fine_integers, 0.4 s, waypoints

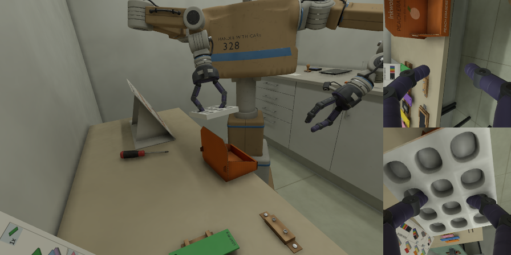R 395 -112 1069, 35 19 -92, -29 95 9, 46, tips 0 -32 146, 0 31 146. L 390 208 1013, 24 -72 -65, -51 47 -72, 44, tips 0 31 146, 0 -30 146. Base. Camera 1036 4 1287, -88 -27 -40, -25 96 -10
39524,-11231,106898,-3763,27230,1983,4623,0,-3157,14554,0,3126,14606,38952,20773,101299,9304,-26848,13142,4388,0,3054,14611,0,-2994,14649,0,0,0

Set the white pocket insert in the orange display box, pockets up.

38768,-4371,102833,-3772,27257,2050,3113,0,-1544,14144,0,672,13905,38966,20862,101323,9310,-26832,13139,4377,0,3055,14610,0,-3005,14676,-5,-19,4
